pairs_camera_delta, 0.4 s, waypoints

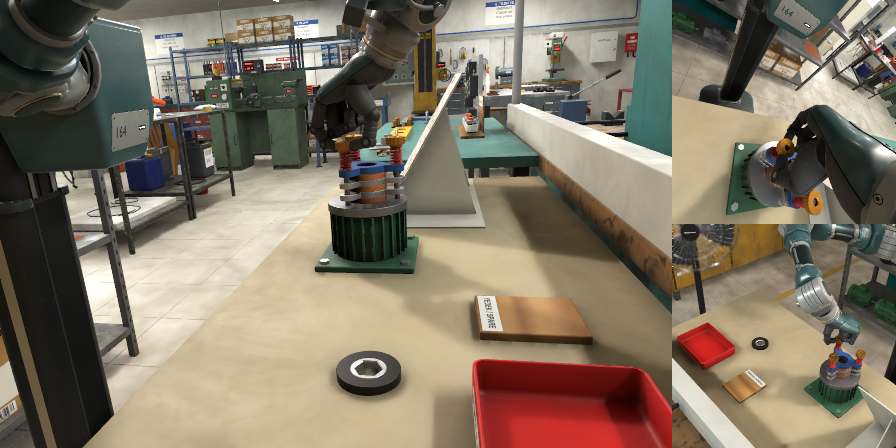R 13 -99 684, 6 96 27, -80 -11 59, 9, tips 17 30 106, 18 64 107, 7 44 65, -9 40 59, -21 39 53. Base. Camera 264, -7 -96 -28

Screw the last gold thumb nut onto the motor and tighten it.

position x=+2 y=+1 z=-3 rotation rx=+3.3 ry=+49.9 rz=+14.3 grip=-9 thumb thumb_x=+2 thumb_y=+18 thumb_z=-9 index index_x=+4 index_y=-20 index_z=-11 middle middle_x=+0 middle_y=+1 middle_z=-2 ring ring_x=-1 ring_y=+1 ring_z=-1 little little_x=+0 little_y=+2 little_z=-2 | base forward=+0 left=+0 turn_left=+0.0
